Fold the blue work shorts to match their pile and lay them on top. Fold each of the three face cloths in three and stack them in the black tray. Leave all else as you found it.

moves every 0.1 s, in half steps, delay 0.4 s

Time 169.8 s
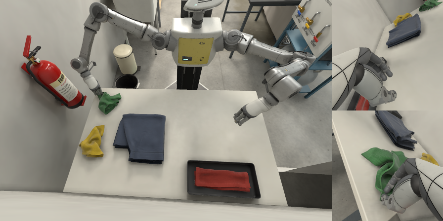C561 R375725415501600498557497418000t517542631i518560632m507547576r489544567e399628493 L591681337490599496590511541032t515473634i525425635m507425636r488425631e677659408

R505500497t501515495m500500497r500501497
R505500497t501516494i502485494m500501497
R505500497t501516495r500501499
Rt501516494r500501499
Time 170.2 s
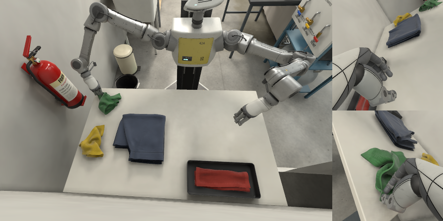C561 R376725414501600498557497418000t517541632i518559633m507547572r489544564e399628493 L591681337490599496590511541032t515473634i525425635m507425635r488425631e677659408

Rt501517494i502485494m500501499r500501499
R502502501t501518493
Rt502518493i503485493
Rt502519493i503484493
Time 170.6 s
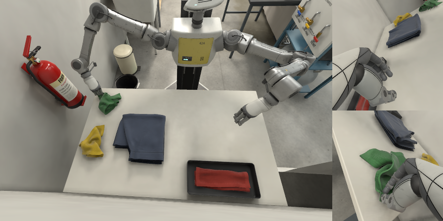C561 R376725413501600498557497418000t517541633i518558633m507548568r489546561e399628492 L591681337490599496590511541032t515473634i525425635m507425635r488425631e677659408

Rt502519493
Rt501519493
Rt502519493
R502500501t502519493
R501494503t502519492
R501484503t502519492
R502472501t502519492
R504462501t502519493
R504456501t502518493
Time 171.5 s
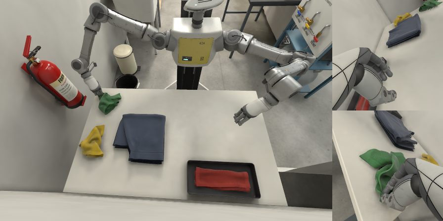C561 R376725413501600498557497418000t517542633i518557633m507549567r489546560e399628492 L591681337490599496590511541032t515473634i525425635m507425635r488425631e677659408

R506454502t501516494
R506454502t501516494e508488513
R507454498500502500500t499497502i499505503m500498513r500497511
R508454494500504500500t500499502i499503503
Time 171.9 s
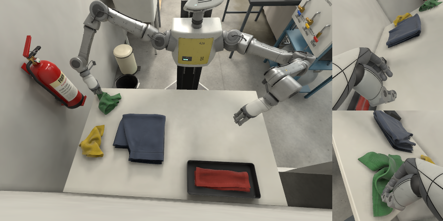C561 R377720413501600498557497418000t518545632i518556633m507549567r489546560e400625494 L591681337490599496590511541032t515473634i525425635m507425635r488425631e677659408

R511454493500506500500t500501502i500500502
R513456492500506500500t500502500i500496500
R512458489500506500500t501510497i502489496m500500499r500500499
R509476492t502519493i503480492m500500496r500500497
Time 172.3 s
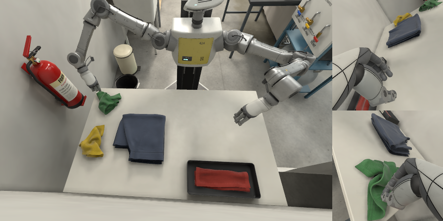C561 R377711412501600498556498417000t517544634i518558635m507547575r489544566e403622497 L591681337490599496590511541032t515473634i525425635m507425636r488425631e677659408

R504490499t501513495i502487495r500500497
Rt501504499i497495499m500500496r500500497
R501498503i495497499m500500497r500500497
Rt500498500i499504501m500499501r500500498
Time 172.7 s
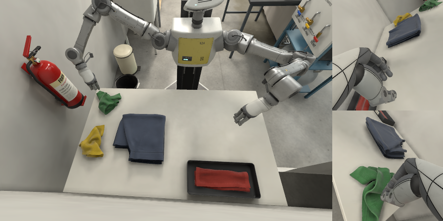C561 R380702410501600498552498415000t518545634i519556636m507547579r489543570e405619498 L591681337490599496590511541032t515473634i525425635m507425636r488425631e677659408

Rt497482503i500523504m499499519r500497511
Rt495469502i500537502m498523549r499506542
Rt493459500i504548498m499549553r498543562
Rt495465497i506534496m501558535r500564550
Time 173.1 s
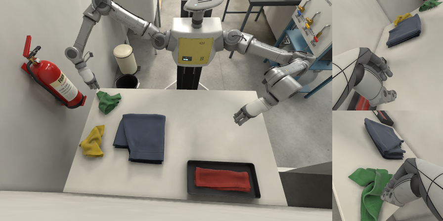C561 R380702410501600498552498415000t517544635i519557636m507547574r489543566e405619498 L591681337490599496590511541032t515473634i525425635m507425636r488425631e677659408

Rt496476495r501556520
Rt498488497i503508498m501518501r501531501
Rm500511500r500514498
Rm500507500
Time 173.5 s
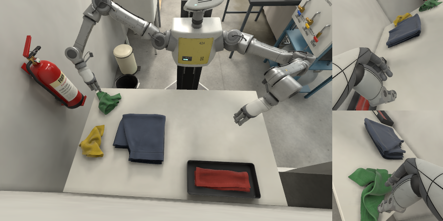C561 R380702410501600498552498415066t511507637i521600638m505580631r488566624e405619498 L591681337490599496590511541032t515473634i525425635m507425635r488425631e677659408

hold
R501498503498500499500t501506501i500497501m500494500r500497500
R499498502496502499500t501509501i500493501m500490500r500493500
R497498503493504496500t502511500i500490500m500488500r500490500
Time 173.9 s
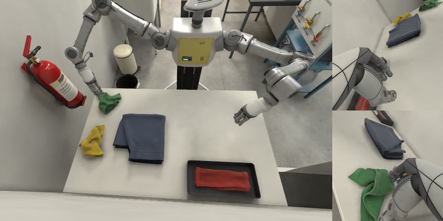C561 R380702410501600498552498415104t509490633i525612635m507611635r489612632e405619498 L591681337490599496590511541032t515473634i525425635m507425636r488425631e677659408

R496500505489504494500t502510500i500490500m500489500r500490500
R496502507485504493500t502510500i500491499m500490500r500490500
R496506507483506493500t502510500i500491500m500490500r500490500
R494506506486506491500t502510500i500490500m500489500r500489500
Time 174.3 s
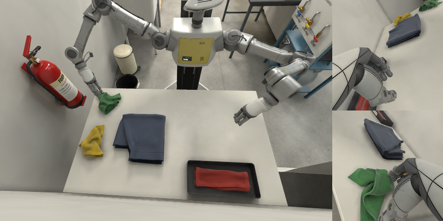C561 R379702410502600496552496414092t510497634i525606636m507604635r489608632e405619499 L591681337490599496590511541032t515473634i525425635m507425636r488425631e677659408

R494508504486506491500t502510500i500490500m500489500r500489500
R494510504487506494500t502510500i500489500m500493500r500489500
R496512507487506494500t501508500i500494500m500495500r500495500
R496512507489506494500t500502500i500495500m500496500r500495500
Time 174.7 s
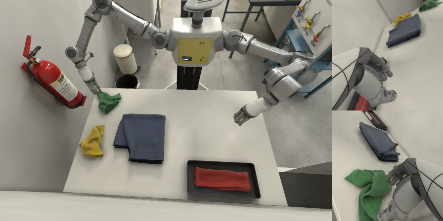C561 R378703410507599486548484414065t512510634i525594635m507591635r489594632e405621501 L591681337490599496590511541032t515473634i525425635m507425635r488425631e677659408

R498514506489504494500t500502500i500496500r500496500
R498516506489504496500t500504499i500496499
R498516506489504496500t500499500i500498500
R499516504491504495500t500501500i500498500m500499500
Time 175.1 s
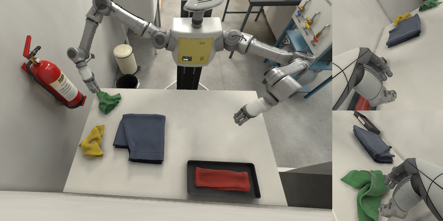C561 R377706411512597477543474414044t514522634i525582636m506581635r489583632e404623503 L591681337490599496590511541032t515473634i525425635m507425636r488425631e677659408

R501516504493504496500t500499501i500500501m500501500
R501518504494504498500i500501500m500501500
R501520504494504498500
R501524504494504498500
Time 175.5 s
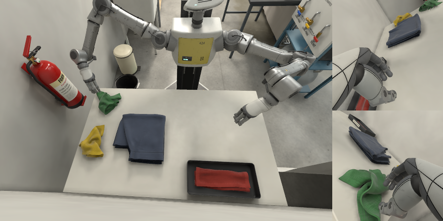C561 R376709411514594469540466415039t514523634i525578635m506579635r489579632e403625504 L591681337490599496590511541032t515473634i525425635m507425635r488425631e677659408

R501528504492504498500
R501530504494504498500m500499500
R501530504496504499500
R503522503
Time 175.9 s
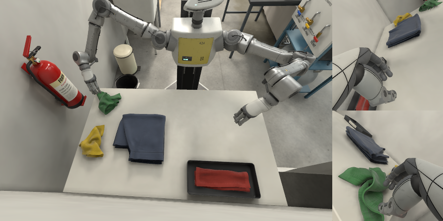C561 R376713412515592465536462415040t514523634i525579635m506579635r489579632e402628503 L591681337490599496590511541032t515473634i525425635m507425636r488425631e677659408

R504512499498502499500
R506506494
R507504485
R509502478
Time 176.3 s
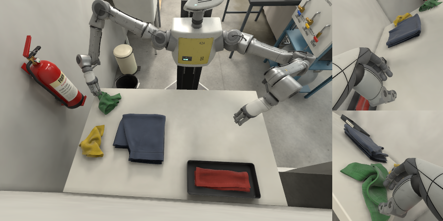C561 R376720412516591461533458416040t514523635i525579635m506578635r489579632e400630502 L591681337490599496590511541032t515473634i525425635m507425635r488425631e677659408

R512500475
R512498476
R510498482
R508496488
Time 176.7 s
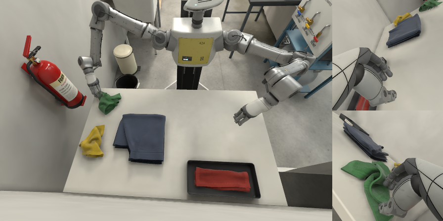C561 R377721410516590460533457416040t514523635i525579635m506578635r489579632e399631501 L591681337490599496590511541032t515473634i525425635m507425635r488425631e677659408

hold
R503498499
hold
hold
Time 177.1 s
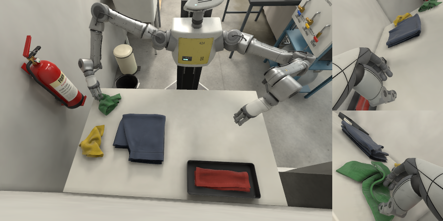C561 R379722405516591461533458416040t514523635i525579635m506578635r489579632e398632499 L591681337490599496591511541032t515473634i525425635m507425635r488425631e677659408

R501498504t501504500i500497500m500497500r500496500
R500500506t501506500i500495500m500495500r500494500
R500500506t501506500i500495500m500495500r500494500
R500500506t501505500i500495500m500495500r500494500
R500500506t501505500i500495500m500495500r500494500
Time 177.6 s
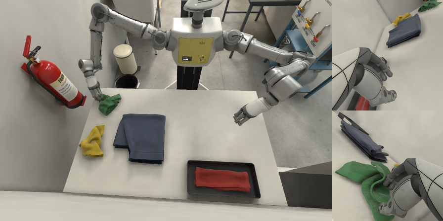C561 R379722405516591461533458416040t514523635i525579635m506578635r489579632e398632499 L591681337490599496590511541032t515473634i525425635m507425635r488425631e677659408

R500500506t501505500i500495500m500495500r500494500
R500500506t501505500i500495500m500495500r500494500
R500500506t501505500i500495500m500495500r500494500
R500500506t501505500i500495500m500495500r500494500
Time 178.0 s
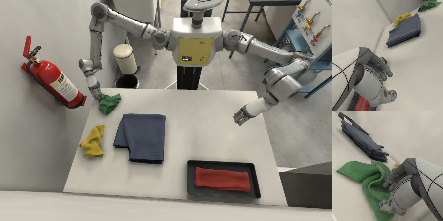C561 R379722406516591461533458416026t515530635i525572635m506572635r489571632e398632499 L591681337490599496590511541032t515473634i525425635m507425635r488425631e677659408

R500500506t501505500i500495500m500495500r500494500
R500500506t501505500i500495500m500495500r500494500
R500500506t501505500i500494500m500495500r500494499
R500500506t501505500i500494500m500494500r500494499
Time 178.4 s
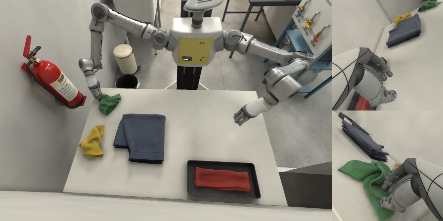C561 R378723407516591460533457416013t516536635i525566636m506565636r489563632e398632499 L591681337490599496590511541032t515473634i525425635m507425635r488425631e677659408

R500500506t501505500i500494500m500494500r500495500
Rt501505500i500494499m500494499
Rt501507500i500494499m500494499
Rt501510497i499495498m500495498
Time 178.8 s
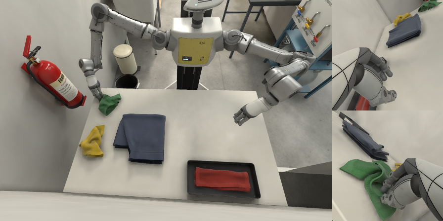C561 R378723407516590460533457416001t517542635i525559636m506559636r489555631e399632499 L591681337490599496590511541032t515473634i525425635m507425636r488425631e677659408

Rt503521492i496489496m499491496
Rt504532486i495484493m499487494
Rt504534484i495484492m499487493
Rt504533485
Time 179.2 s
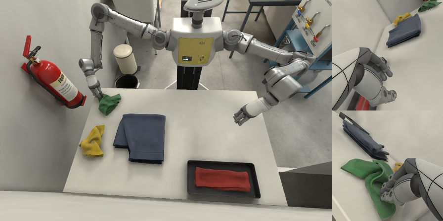C561 R378723408516590460533457416000t517543636i526554636m507557638r489551632e399632499 L591681337490599496590511541032t515473634i525425635m507425636r488425631e677659408

Rt504533485
Rt504532486
Rt504532486i494485493
Rt504532486
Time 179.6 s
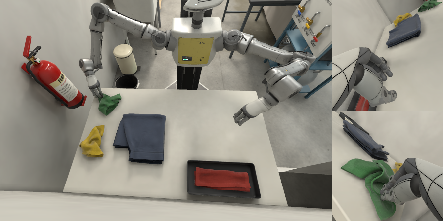C561 R378723408516591461533457416000t517545635i525552635m508555637r489551632e399632499 L591681337490599496590511541032t515473634i525425635m507425635r488425631e677659408

Rt504532485
Rt504532486i495482492
Rt504532485
Rt504532486
Rt504532485
Rt504532485
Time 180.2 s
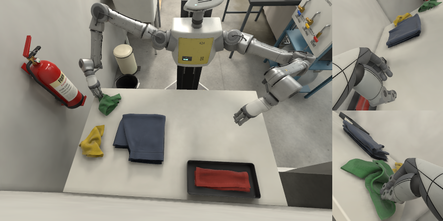C561 R378723408516591461533458416000t518546635i525553635m509555637r489551632e399632499 L591681337490599496590511541032t515473634i525425635m507425635r488425631e677659408

Rt504532485
R502492501t504532485
R504484501t504532485
R503474503t504532485
R503464503t504532485
R504456501t504532485e510490520
R504452501t504532485
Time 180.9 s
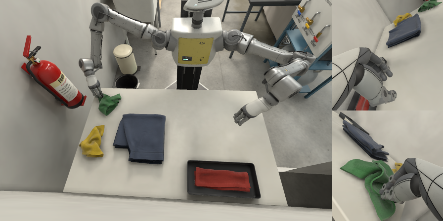C561 R378722408516591461533458416000t518546635i526552635m509555637r489551632e399631500 L591681337490599496590511541032t515473634i525425635m507425636r488425631e677659408

R506450500t504532485
R509450499502500501500t504532485
R509450497506502502500t504532485
R510450495508504502500t504532485
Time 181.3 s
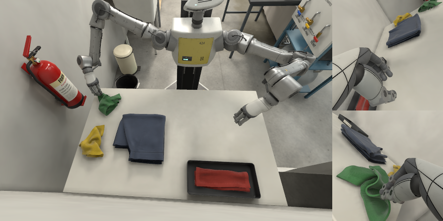C561 R378714408515591461533458416000t518546635i526552635m509555637r489551632e401629504 L591681337490599496590511541032t515473634i525425635m507425636r488425631e677659408

R513452494510504503500t504532485
R513454492510504503500t504532485
R513460494509504505500t504532485
R510470495507504504500t504532485
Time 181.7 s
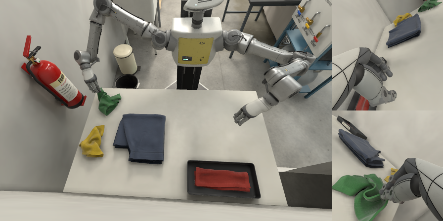C561 R379706407514592463532460414000t518546635i526552635m509555637r489551632e403626506 L591681337490599496590511541032t515473634i525425635m507425636r488425631e677659408

R508480496t504532485
Rt504532485
R502496501500500500500t504532485
Rt504532485
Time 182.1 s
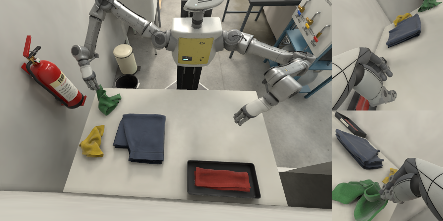C561 R382697406510595470531468410000t518546635i526552635m509555637r489551632e408619508 L591681337490599496590511541032t515473634i525425635m507425635r488425631e677659408

Rt504532485
Rt504532485
Rt504532485
Rt504532485
R504486501t504532485
R504470501t504532485
R508448501500502500500t504532485
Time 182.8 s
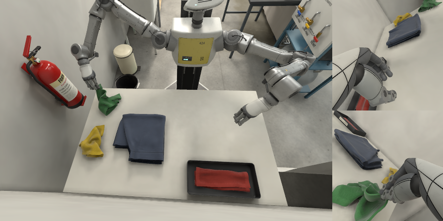C561 R382696405510595470530469410000t518546635i526552635m509555637r489551632e408619507 L591681337490599496590511541032t515473634i525425635m507425635r488425631e677659408

R511434499t504532485
R513424498t504532485
R516418497500502500500t504532485e523474507
R518416495t504532485e525474508
R520414496500502500500t504532485
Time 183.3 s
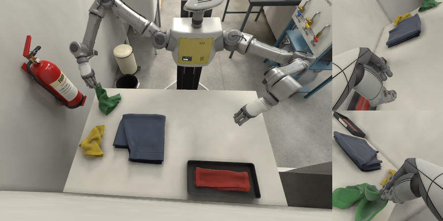C561 R383689405510595470530469410000t518546635i526552635m509555637r489551632e411615509 L590681337490599496590511541032t515473634i525425635m507425636r488425631e677659408

R525416495501502498500t504532485
R525418493t504532485
R528418492500502500500t504532485e522480505
R530420493502502501500t504532485e515492511
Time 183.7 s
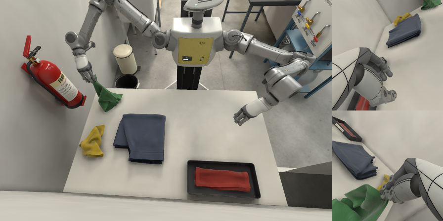C561 R385675404509595470529469409000t518546635i526552635m509555637r489551632e415611510 L591681337490599496590511541032t515473634i525425635m507425635r488425631e677659408

R533418494502504501500t504532485e508498513
R536420493t504532485e505500510
R536424493500502500500t504532485e502500507
R534430492502502501500t504532485e497504501
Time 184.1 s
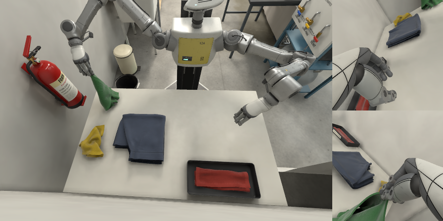C561 R391657402509595471527470409000t518546635i526552635m509555637r489551632e422604512 L591681337490599496590511541032t515473634i525425635m507425636r488425631e677659408

R530442493t504532485e494506500
R525456495500502500500t504532485e492508499
R515474500t504532485e494506500
Rt504532485e495504496
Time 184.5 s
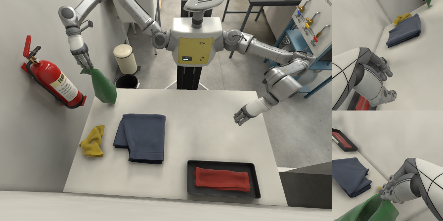C561 R398641400507596472526471408000t518546635i526552635m509555637r489551632e423604513 L591681337490599496590511541032t515473634i525425635m507425635r488425631e677659408

Rt504532485
R502498501t504532485
Rt504532485
Rt504532485
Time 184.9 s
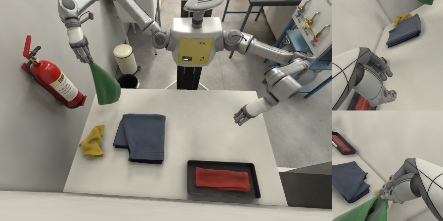C561 R402634399507596473524472407000t518546635i526552635m509555637r489551632e422605514 L591681337490599496590511541032t515473634i525425635m507425636r488425631e677659408

Rt504532485
Rt504532485
Rt504532485
Rt504532485
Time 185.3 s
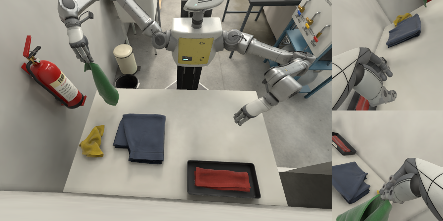C561 R402634399507596473524472407000t518546635i526552635m509555637r489551632e422605514 L591681337490599496590511541032t515473634i525425635m507425635r488425631e677659408

Rt504532485
Rt504532485
Rt504532485
Rt504532485
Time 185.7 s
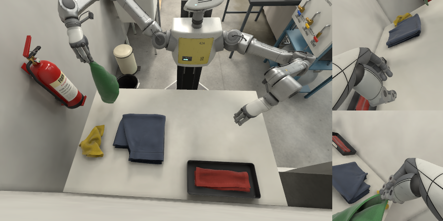C561 R402634399507596473524472407000t518546635i526552635m509555637r489551632e422605514 L591681337490599496590511541032t515473634i525425635m507425636r488425631e677659408

Rt504532485
Rt504532485
Rt504532485
Rt504532485
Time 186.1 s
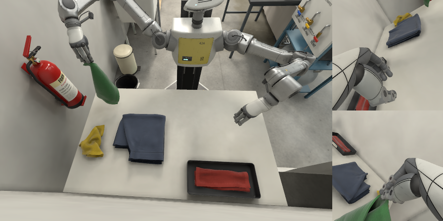C561 R402634399507596473524472407000t518546635i526552635m509555637r489551632e422605514 L591681337490599496590511541032t515473634i525425635m507425635r488425631e677659408

Rt504532485
Rt504532485
Rt504532485
Rt504532485
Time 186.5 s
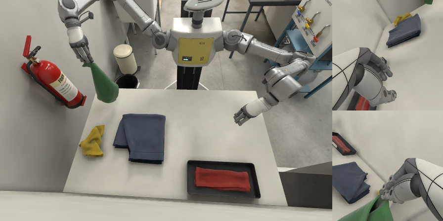C561 R402634399507596473524472407000t518546635i526552635m509555637r489551632e422605514 L591681337490599496590511541032t515473634i525425635m507425635r488425631e677659408

Rt504532485
Rt504532485
Rt504532485
Rt504532485
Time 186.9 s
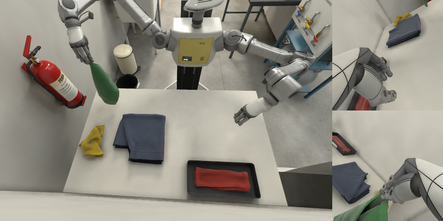C561 R402634399507596473524472407000t518546635i526552635m509555637r489551632e422605514 L591681337490599496590511541032t515473634i525425635m507425636r488425631e677659408

Rt504532485
Rt504532485
Rt504532485
Rt504532485
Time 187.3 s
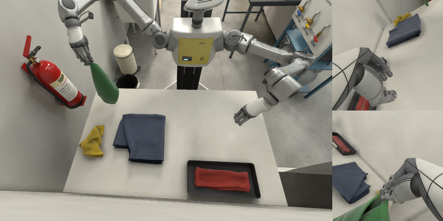C561 R402634399507596473524472407000t518546635i526552635m509555637r489551632e422605514 L591681337490599496590511541032t515473634i525425635m507425635r488425631e677659408

Rt504532485
Rt504532485
Rt504532485
Rt504532485
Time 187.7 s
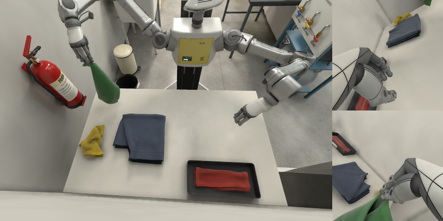C561 R402634399507596473524472407000t518546635i526552635m509555637r489551632e422605514 L591681337490599496590511541032t515473634i525425635m507425635r488425631e677659408

Rt504532485
Rt504532485
Rt504532485
Rt504532485
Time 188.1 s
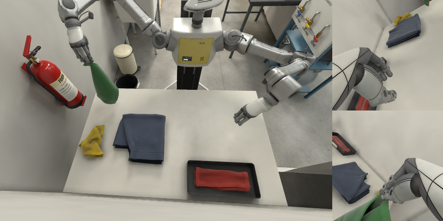C561 R402634399507596473524472407000t518546635i526552635m509555637r489551632e422605514 L591681337490599496590511541032t515473634i525425635m507425636r488425631e677659408

Rt504532485
Rt504532485
Rt504532485
Rt504532485
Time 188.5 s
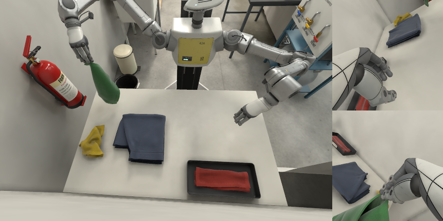C561 R402634399507596473524472407000t518546635i526552635m509555637r489551632e422605514 L591681337490599496590511541032t515473634i525425635m507425636r488425631e677659408

Rt504532485
Rt504532485
Rt504532485
Rt504532485
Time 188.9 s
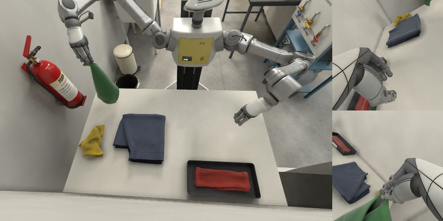C561 R402634399507596473524472407000t518546635i526552635m509555637r489551632e422605514 L591681337490599496590511541032t515473634i525425635m507425635r488425631e677659408

Rt504532485
Rt504532485
Rt504532485
Rt504532485
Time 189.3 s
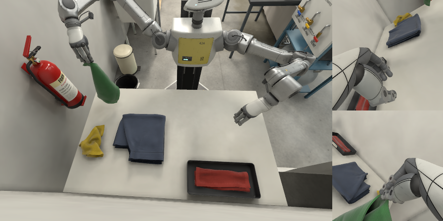C561 R402634399507596473524472407000t518546635i526552635m509555637r489551632e422605514 L591681337490599496590511541032t515473634i525425635m507425636r488425631e677659408

Rt504532485
Rt504532485
Rt504532485
Rt504532485
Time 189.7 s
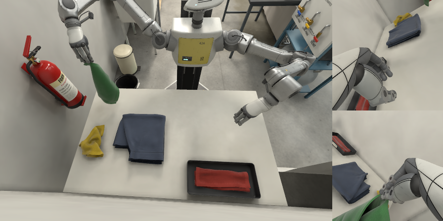C561 R402634399507596473524472407000t518546635i526552635m509555637r489551632e422605514 L591681337490599496590511541032t515473634i525425635m507425636r488425631e677659408

Rt504532485
Rt504532485
Rt504532485
Rt504532485
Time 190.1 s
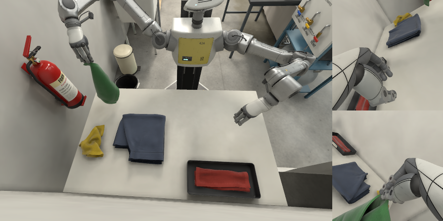C561 R402634399507596473524472407000t518546635i526552635m509555637r489551632e422605514 L591681337490599496590511541032t515473634i525425635m507425635r488425631e677659408

Rt504532485
Rt504532485
Rt504532485
Rt504532485
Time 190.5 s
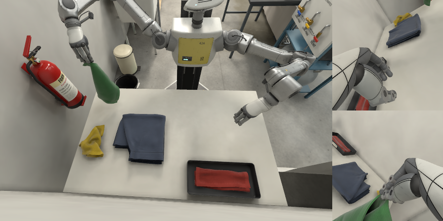C561 R402634399507596473524472407000t518546635i526552635m509555637r489551632e422605514 L591681337490599496590511541032t515473634i525425635m507425635r488425631e677659408

Rt504532485
Rt504532485
Rt504532485
Rt504532485
